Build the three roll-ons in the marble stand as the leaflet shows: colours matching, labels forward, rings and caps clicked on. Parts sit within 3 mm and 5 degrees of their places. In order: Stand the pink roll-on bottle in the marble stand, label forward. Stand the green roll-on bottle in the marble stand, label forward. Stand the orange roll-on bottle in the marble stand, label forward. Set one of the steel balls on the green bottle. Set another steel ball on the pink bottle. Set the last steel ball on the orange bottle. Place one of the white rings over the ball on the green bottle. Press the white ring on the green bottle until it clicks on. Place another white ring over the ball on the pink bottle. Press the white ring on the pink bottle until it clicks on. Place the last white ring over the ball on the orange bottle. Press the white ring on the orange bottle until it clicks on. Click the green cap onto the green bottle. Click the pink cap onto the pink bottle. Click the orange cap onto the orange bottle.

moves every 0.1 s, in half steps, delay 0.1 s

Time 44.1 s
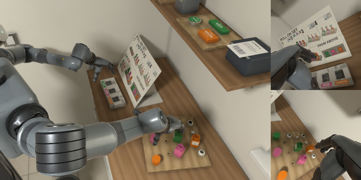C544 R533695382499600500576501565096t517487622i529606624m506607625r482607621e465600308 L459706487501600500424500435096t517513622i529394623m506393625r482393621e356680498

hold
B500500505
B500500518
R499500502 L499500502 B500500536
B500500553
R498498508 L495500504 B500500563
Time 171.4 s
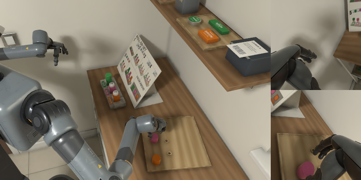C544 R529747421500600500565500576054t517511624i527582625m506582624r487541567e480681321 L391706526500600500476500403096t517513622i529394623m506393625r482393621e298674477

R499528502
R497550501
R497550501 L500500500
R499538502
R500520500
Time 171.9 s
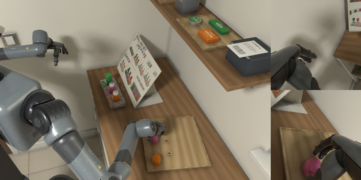C544 R528757421500600500565500576054t517511624i527582625m506582624r487541567e478686323 L391706526500600500476500403096t517513622i529394623m506393625r482393621e298674477

hold
hold
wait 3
Rt500505500i500495500m500495500
hold
Rt500505500i500495500m500495500
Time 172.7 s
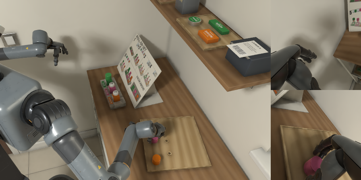C544 R528758421500600500565500576050t517513624i527580625m506580624r487541567e478687323 L391706526500600500476500403096t517513622i529394623m506393625r482393621e298674477

Rt500504500i500495500m500495500
Rt500504500i500495500m500495500
Rt500504500i499495500m500495500
Rt500504500i499495500m500495500
Rt500504500i499495500m500495500
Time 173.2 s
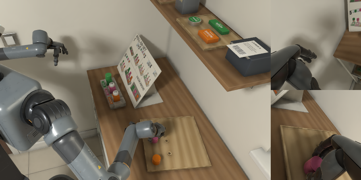C544 R528758421500600500565500576036t517519624i526572625m506572624r487541567e478687323 L391706526500600500476500403096t517513622i529394623m506393625r482393621e298674477

Rt500499500i499494500m500501500
Rt500505499i500497499m500498499
Rt501517496i500493498m500493497r500500498
Rt502523494i499492497m500490497r500500497
R498482503t502518496i499492498m500492498
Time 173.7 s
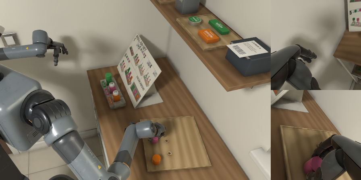C544 R528758421500600500565500576032t516521623i526569625m506570624r487541566e478687323 L391706526500600500476500403096t517513622i529394623m506393625r482393621e298674477

R492452509t502520496i499491498m500491498r500500497e514474492
R479436527500498500500t502519496i499490498m500490497r500500497
R462442552500496500500
R450454572500496500500r500500497
R444466581500494500500
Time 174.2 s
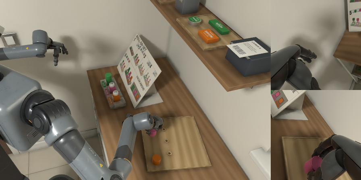C544 R523745429500600500564500577032t517522623i526569625m506571624r487541561e482685326 L391706525500600500476500403096t517513622i529394623m506393625r482393621e298674477

R442474584500492500500t502522494i499489497m500489496r500500497
R441480583502492501500t503525493i499487496m500487495r500501497
R441482583502492501500t503527492i499486496m500486495
R442482582500490500500
R442482582500490500500r500501499
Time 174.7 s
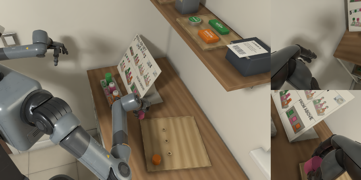C544 R507739452500600500558500581031t517522623i525569624m506570624r487542557e486693344 L391706526500600500476500403096t517513622i529394623m506393625r482393621e298674477

R441482583500490500500
R441482583500490500500e508518584
R442484582502492501500
R441482583502492501500
R441482583500490500500
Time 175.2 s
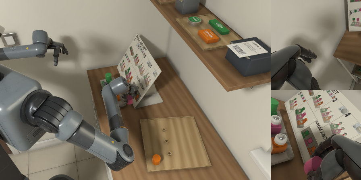C544 R491734475500600500551500586031t517522623i525569624m506570624r486542556e487699367 L391706526500600500476500403096t517513622i529394623m506393625r482393621e298674477

R442482584500490500500
R441484583502492501500
R442484582502494501500
R442486582500494500500
R446492575500494500500
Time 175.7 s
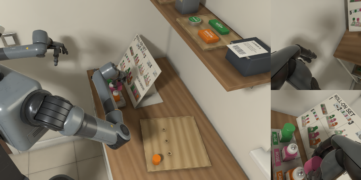C544 R475730498500600500544500590031t517522623i525569624m506570624r486542556e482699391 L391706526500600500476500403096t517513622i529394623m506393625r482393621e298674477

R455502564502496501500e479488562
R470506543502498501500
hold
hold
hold
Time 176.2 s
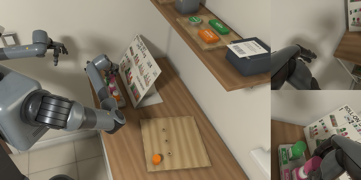C544 R466730510500600500542500591031t517522623i525569624m506570624r486542556e478697401 L391706526501600500476500403096t517513622i529394623m506393625r482393621e298674477

L501500498
hold
R499504502 L499500502
R497518501
R497534498
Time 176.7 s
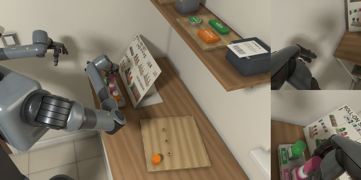C544 R466731510500600500542500591031t517522623i525569624m506570624r486542556e478698400 L391706526501600500476500403096t517513622i529394623m506393625r482393621e298674477

R498534499
R500528500
R500522500
R500522500
R500524500
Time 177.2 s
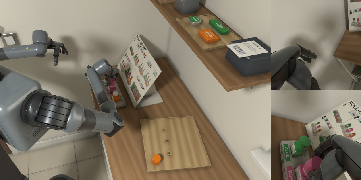C544 R466739510500600500542500591031t517522623i525569624m506570624r486542556e476700399 L391706526500600500476500403096t517513622i529394623m506393625r482393621e298674477

R500524500
R500522500
R500522500
R501526498
R501530498
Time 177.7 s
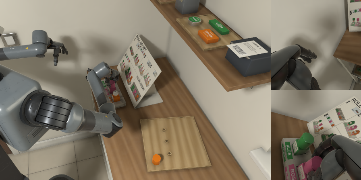C544 R466743510500600501542499591031t516522623i525568624m506570624r486542556e475701399 L391706525501600500476500403096t517513622i529394623m506393625r482393621e298674477

R501530498
hold
hold
hold
hold
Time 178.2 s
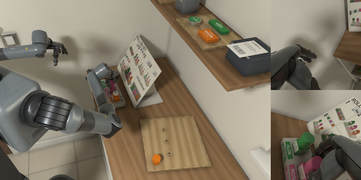C544 R466743510500600501542499591031t516522623i525568624m506570623r486542556e475701399 L391706525501600500476500403096t517513622i529394623m506393625r482393621e298674477

R503516499
R501504498
R500494500 L502502504
R500488500
R500488500
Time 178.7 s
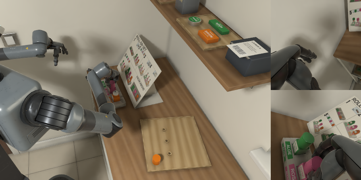C544 R466743510500600500542500591031t516522623i525568624m506570624r486542556e475701399 L391707526500600500476500403096t517513622i529394623m506393625r482393621e298674477

R501492498 L499498497
hold
hold
R500506500t502521495i499490498m500490497 L502500501
R501510498t501507499i500497499m500497499
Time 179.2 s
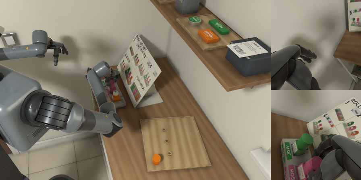C544 R466742510500600500542500591031t516522623i525568624m506570624r486542556e475700399 L391706526501600500476500403096t517513622i529394623m506393625r482393621e298674477

Rt500499500i500501500m500501500
R501494498t500499500i500501500m500501500
R505462496t500499500i500502500m500502500
R513428487t500498500i500502500m500502500e525482497
R534434460500504500500t500495500i501506500m500506500r500499502
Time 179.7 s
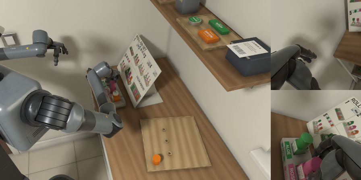C544 R467737509500600500542500591036t516519623i526571625m506572624r486542556e478699398 L391706526501600500476500403096t517513622i529394623m506393625r482393621e298674477

R556464433500506500500t500492500i501511500m500510500r500499505
R572486419500510500500m500508500r500499505
R574500416500512500500t501496500r500499506
R572510419497512501500r500499505 L498500499
R571512421497512501500r500499504e522492420
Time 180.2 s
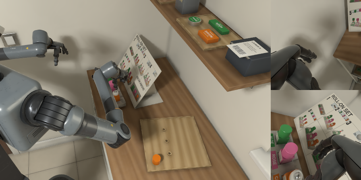C544 R483730490500600501549499587054t517511624i527582625m506582624r487541563e486699378 L392706526501600500476500403096t517513622i529394623m506393625r482393621e298674477

R569512420500514500500r500500503e520488416
R569512416500514500500e511488416
R566512414500514500500e504486419
R562512412498514499500
R558514411498516499500
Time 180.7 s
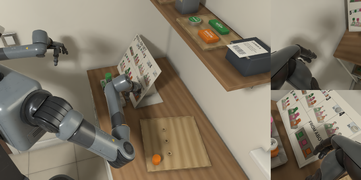C544 R502734467500600501560500580055t517511623i527582625m506582624r487540567e488695355 L391706526501600500476500403096t517513622i529394623m506393625r482393621e298674477

R555514409500516500500
R550512404500516500500
R546512404498516499500 L500500500
R541514404498514499500
R539514400500514500500
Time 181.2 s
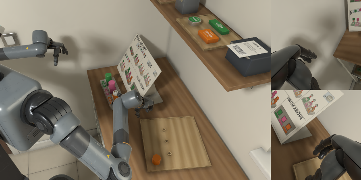C544 R516737442500600500571500570055t517511623i527582625m506582624r487540567e483689333 L391706526501600500476500403096t517513622i529394623m506393625r482393621e298674477

R531514397500514500500
R528514395498514499500
R525514396498514499500e455466431
R526516394500514500500
R525516396500512500500
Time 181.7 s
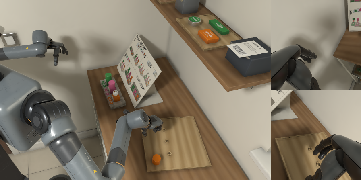C544 R524741413500600501580500561055t517511623i527582625m506582624r487540567e471681313 L391706526501600500476500403096t517513622i529394623m506393625r482393621e298674477

R523520400497510501500
R519524414497508501500
R517526433500506500500
R510516464
R503506488
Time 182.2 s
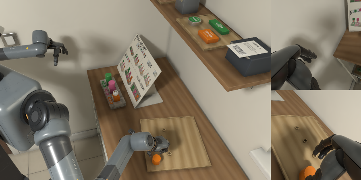C544 R529746390500600500584500554055t517511623i527582625m506582624r487540567e461676304 L391706526501600500476500403096t517513622i529394623m506393625r482393621e298674477

hold
hold
R497528501
R498554499
R500552500
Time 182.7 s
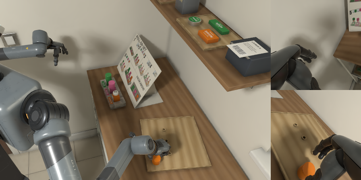C544 R529751390500600500584500554055t517511623i527582625m506582624r487540567e460680305 L391706526501600500476500403096t517513622i529394623m506393625r482393621e298674477

R499536502
R499518502
R498506499
hold
hold
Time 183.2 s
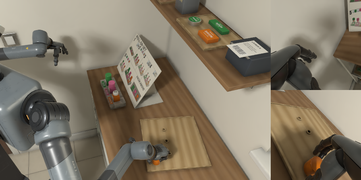C544 R529757390500600500584500554055t517511623i527582625m506582624r487540567e459683307 L391706526501600500476500403096t517513622i529394623m506393625r482393621e298674477

Rt500503500i500497500m500497500
Rt500505500i500495500m500495500
Rt500505500
Rt500505500i500495500m500495500
Rt500504500i500495500m500495500
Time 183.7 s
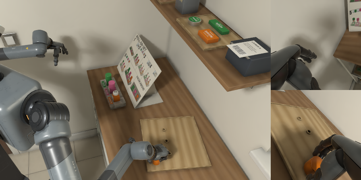C544 R529757390500600500584500554045t517516624i526577625m506577624r487540567e459683307 L391706526500600500476500403096t517513622i529394623m506393625r482393621e298674477

Rt500504500i500495500m500495500
Rt500504500i500495500m500495500
Rt500504500i500495500m500495500
Rt500504500i500495500m500495500
Rt499500500i500500501m500499500
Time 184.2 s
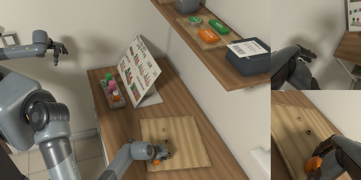C544 R529757390500600500584500554034t517519624i526570625m506570625r487540567e459682307 L391706526500600500476500403096t517513622i529394623m506393625r482393621e298674477

Rt500511498i500496499m500496498r500500499
Rt502522495i499491498m500491497r500500497
R501494503t503530491i499487496m500487495
R498468508t503528492i499487496r500500497e510482495
R496442519t503528492i499485496m500485495r500500497e517472491
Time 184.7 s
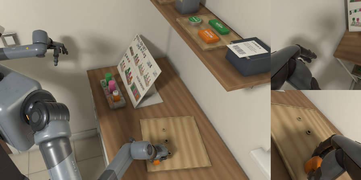C544 R529754391500600500584500554031t517522623i526569625m506570624r487541564e460681306 L391706526500600500476500403096t517513622i529394623m506393625r482393621e298674477

R489438545500498500500r500500497e529484506
R485448575500494500500r500500497
R481460594500490500500
R481472598500488500500t504529491r500501497
R481478598500488500500
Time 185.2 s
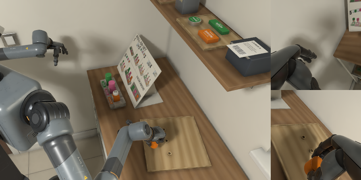C544 R525742411500600500580500560031t516522623i525568625m506570624r487541559e471682313 L391706526500600500476500403096t517513622i529394623m506393625r482393621e298674477

R478482599500488500500
R474484598500488500500r500501498
R469482598500486500500
R464482595500486500500
R459484592500486500500
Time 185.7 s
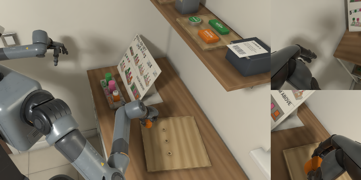C544 R517737437500600500572500569031t517522623i525569625m506570624r486542557e483689331 L391706526500600500476500403096t517513622i529394623m506393625r482393621e298674477

R452484588502486501500e528518570
R447484585502486501500
R442484584502486501500
R440484581500486500500
R435484578500486500500
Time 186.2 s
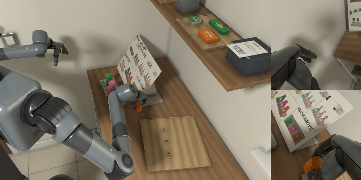C544 R503733461500600500563500578031t517522623i525569625m506570624r486542556e488695352 L391706526500600500476500403096t517513622i529394623m506393625r482393621e298674477

R431484575502486501500
R428486573502486501500
R426486572500488500500
R429488572500490500500
R429492572502490501500
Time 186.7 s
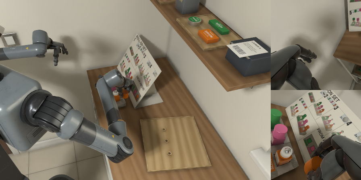C544 R483729481500600500553500585031t517522623i525569625m506570624r486542556e486699373 L391706526500600500476500403096t517513622i529394623m506393625r482393621e298674477

R440500562502492501500e487504564
R453506547500494500500
R476506525
L501498498
hold
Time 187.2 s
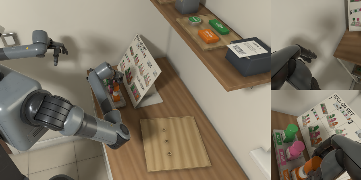C544 R473730492500600499549501587031t517522623i525569625m506570624r486542556e483700384 L391706526500600500476500403096t517513622i529394623m506393625r482393621e298674477

hold
hold
hold
R496518500
R494534499
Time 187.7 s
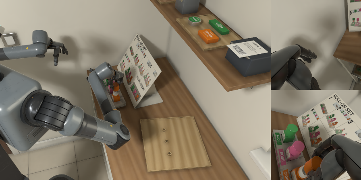C544 R473732492500600500549500587031t517522623i525569625m506570624r486542556e483700384 L391706526501600500476500403096t517513622i529394623m506393625r482393621e298674477

R497534498
R500526500
R500524500
R499524502
R500522500
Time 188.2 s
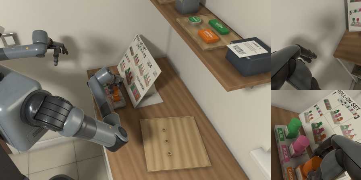C544 R473740492500600500549500587031t517522623i525569625m506570624r486542556e481702383 L391706526500600500476500403096t517513622i529394623m506393625r482393621e298674477

R500522500
R500522500
R501522498
R499526497
R500528500
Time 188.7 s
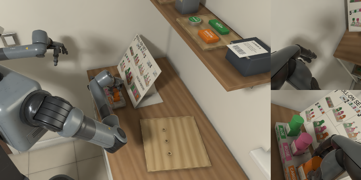C544 R473743492500600501549499587031t517522623i525568625m506570624r486542556e480703382 L391706525501600500476500403096t517513622i529394623m506393625r482393621e298674477

R500528500
hold
hold
hold
hold
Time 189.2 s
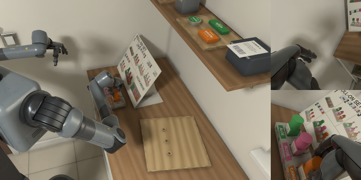C544 R473743492500600501549499587031t517522623i525568624m506569624r486542556e480703382 L391706525501600500476500403096t517513622i529394623m506393625r482393621e298674477

R501514498
R499502497
R500494500
R498488499500500500500
R498488499
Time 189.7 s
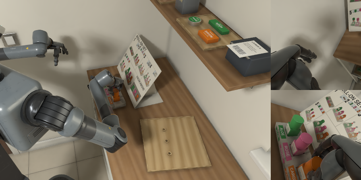C544 R472742492500600500549500587031t517522623i525568625m506570624r486542556e480703382 L391706526500600500476500403096t517513622i529394623m506393625r482393621e298674477

R502492497
hold
L502500501
hold
hold
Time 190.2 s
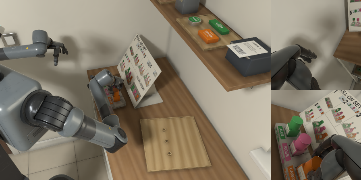C544 R473741491500600500549500587031t517522623i525568625m506570624r486542556e481703382 L391706526500600500476500403096t517513622i529394623m506393625r482393621e298674477

hold
R498504499t501516496i499492498m500492497
R500510500t500502500i500499500m500499500
R500508500t500499500i500501500m500501500
R500494500t500499500i500502500m500502500
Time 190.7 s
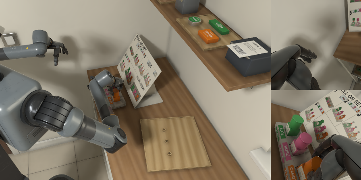C544 R473743491500600500549500587034t516520624i526569625m506571625r486542556e480703382 L391706526500600500476500403096t517513622i529394623m506393625r482393621e298674477

R498458499t500499500i500502500m500502500e512486507
R491418499t500498500i500503500m500502500e519480516 L498500499
R472404492t500493500i501508500m500507500r500499503
R451410485t500489500i501513500m500512500r500498506
R427432477t500490500i501512500m500512500r500498508
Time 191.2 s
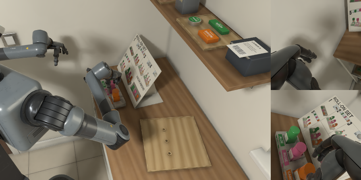C544 R467724490500600501549499587049t516513624i526578625m506579625r487541559e483700385 L391706526500600500476500403096t517513622i529394623m506393625r482393621e298674477

R409456473i501508500
R407474472r500500504
R417484476
R451492485r500500502
R484498495
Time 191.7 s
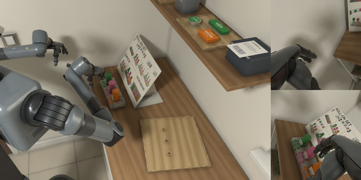C544 R446716483500600501549499587063t516507624i527586625m506586625r487540566e477704390 L391706526501600500476500403096t517513622i529394623m506393625r482393621e298674477

hold
hold
hold
hold
hold
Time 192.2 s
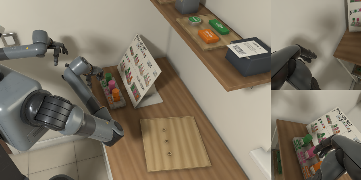C544 R446716483500600500549500587063t516507624i527586625m506586625r487540567e477704390 L391706526500600500476500403096t517513622i529394623m506393625r482393621e298674477

hold
hold
hold
hold
hold
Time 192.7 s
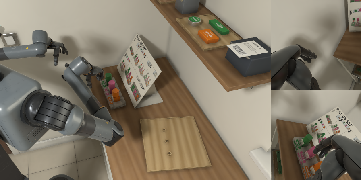C544 R446716484500600500549500587063t516507624i527586625m506586625r487540567e477704390 L391706526500600500476500403096t517513622i529394623m506393625r482393621e298674477

hold
hold
hold
hold
hold
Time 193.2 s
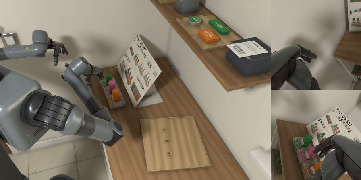C544 R446716484500600500549500587063t516507624i527586625m506586625r487540567e477704390 L391706526501600500476500403096t517513622i529394623m506393625r482393621e298674477

done
